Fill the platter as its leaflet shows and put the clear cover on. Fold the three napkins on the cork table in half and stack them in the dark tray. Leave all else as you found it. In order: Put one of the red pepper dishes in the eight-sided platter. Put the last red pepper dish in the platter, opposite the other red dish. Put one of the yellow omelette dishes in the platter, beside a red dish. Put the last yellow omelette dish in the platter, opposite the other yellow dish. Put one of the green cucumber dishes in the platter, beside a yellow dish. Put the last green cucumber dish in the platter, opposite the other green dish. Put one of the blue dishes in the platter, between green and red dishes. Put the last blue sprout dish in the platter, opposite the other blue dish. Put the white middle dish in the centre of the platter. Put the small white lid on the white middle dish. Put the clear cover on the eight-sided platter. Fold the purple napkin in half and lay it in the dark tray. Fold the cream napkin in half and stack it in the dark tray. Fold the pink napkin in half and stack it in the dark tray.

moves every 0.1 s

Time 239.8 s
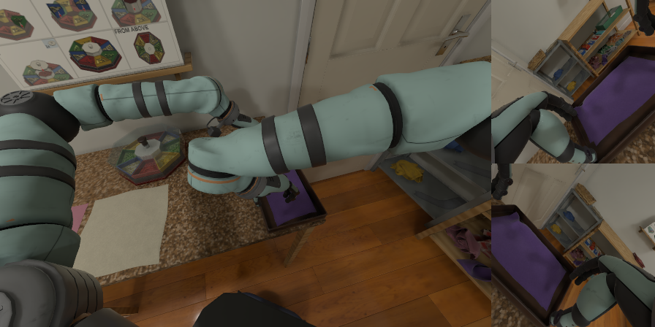C548 R510586293500600500597500524055t513506605i517573605m503573605e555519272 L498586340500600500403500476055t512495605i518427606m504427606e410532305 E520536

hold
R501498498501500500500
hold
R500499499 L500498499500500499500
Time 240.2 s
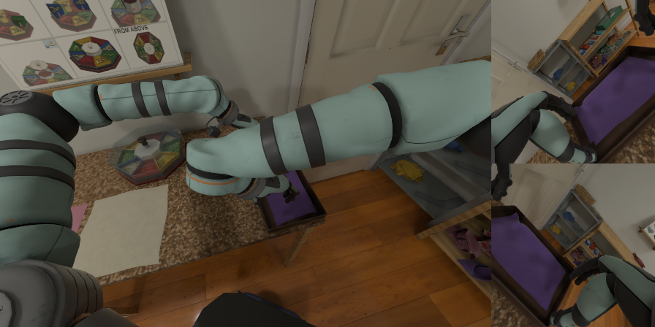C548 R510586292500600500597500523055t513506605i517573605m503573605e554518272 L498586340500600500403500476055t512495605i518427606m504427606e410532305 E520536

R500499499
hold
L501499498
hold
B499502500
